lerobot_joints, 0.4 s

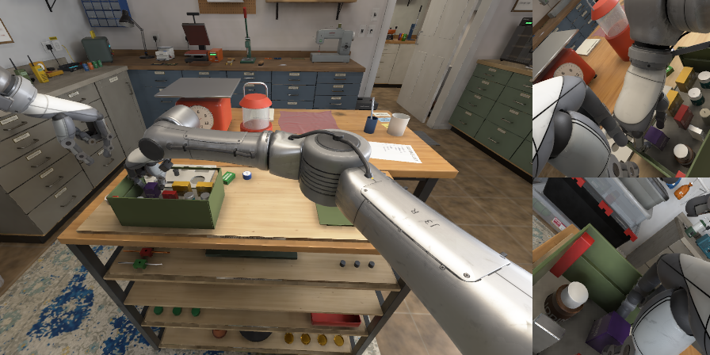R joints 96 1 -72 64 88 -45 -11, 622 355 910, 17 11 -98, 1 99 12, 20, tips 15 26 134, 17 75 135, 7 49 67, -11 47 60. L joints 46 96 -23 119 100 -67 13, 560 407 1044, 0 0 -100, -88 47 0, 10, tips 15 -32 134, 16 -69 136, 7 -47 80, -11 -44 71. Torso joints 582. Base. Head 3 36. Camera 143 8 1302, 81 4 -59, 5 -100 0
{"right_j1.pos": 95.6, "right_j2.pos": 1.1, "right_j3.pos": -72.5, "right_j4.pos": 63.8, "right_j5.pos": 87.9, "right_j6.pos": -44.8, "right_j7.pos": -10.6, "right_grip.pos": 19, "right_thumb_x.pos": 14.6, "right_thumb_y.pos": 26.2, "right_thumb_z.pos": 134.1, "right_index_x.pos": 16.6, "right_index_y.pos": 75.2, "right_index_z.pos": 135.5, "right_middle_x.pos": 6.7, "right_middle_y.pos": 48.8, "right_middle_z.pos": 67.4, "right_ring_x.pos": -10.8, "right_ring_y.pos": 46.6, "right_ring_z.pos": 60.4, "left_j1.pos": 45.6, "left_j2.pos": 96.2, "left_j3.pos": -22.6, "left_j4.pos": 119.0, "left_j5.pos": 100.4, "left_j6.pos": -67.1, "left_j7.pos": 13.3, "left_grip.pos": 10, "left_thumb_x.pos": 15.4, "left_thumb_y.pos": -31.7, "left_thumb_z.pos": 134.2, "left_index_x.pos": 16.3, "left_index_y.pos": -69.1, "left_index_z.pos": 135.8, "left_middle_x.pos": 6.7, "left_middle_y.pos": -46.7, "left_middle_z.pos": 80.1, "left_ring_x.pos": -10.7, "left_ring_y.pos": -43.6, "left_ring_z.pos": 71.2, "t1.pos": 582.0, "forward.pos": 0.0, "left.pos": 0.0, "turn_left.pos": 0.0, "pan.pos": 2.6, "tilt.pos": 36.0}

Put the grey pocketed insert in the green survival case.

{"right_j1.pos": 98.9, "right_j2.pos": 10.4, "right_j3.pos": -73.2, "right_j4.pos": 75.7, "right_j5.pos": 87.1, "right_j6.pos": -46.6, "right_j7.pos": -0.2, "right_grip.pos": 19, "right_thumb_x.pos": 14.8, "right_thumb_y.pos": 26.0, "right_thumb_z.pos": 134.1, "right_index_x.pos": 16.6, "right_index_y.pos": 75.2, "right_index_z.pos": 135.6, "right_middle_x.pos": 6.7, "right_middle_y.pos": 46.8, "right_middle_z.pos": 75.6, "right_ring_x.pos": -10.8, "right_ring_y.pos": 45.4, "right_ring_z.pos": 66.6, "left_j1.pos": 45.9, "left_j2.pos": 96.0, "left_j3.pos": -22.6, "left_j4.pos": 119.0, "left_j5.pos": 100.4, "left_j6.pos": -67.4, "left_j7.pos": 13.4, "left_grip.pos": 9, "left_thumb_x.pos": 15.5, "left_thumb_y.pos": -31.0, "left_thumb_z.pos": 134.1, "left_index_x.pos": 16.1, "left_index_y.pos": -69.2, "left_index_z.pos": 135.8, "left_middle_x.pos": 6.6, "left_middle_y.pos": -46.7, "left_middle_z.pos": 80.3, "left_ring_x.pos": -10.6, "left_ring_y.pos": -43.3, "left_ring_z.pos": 70.8, "t1.pos": 580.8, "forward.pos": 0.0, "left.pos": 0.0, "turn_left.pos": 0.0, "pan.pos": 2.7, "tilt.pos": 36.1}
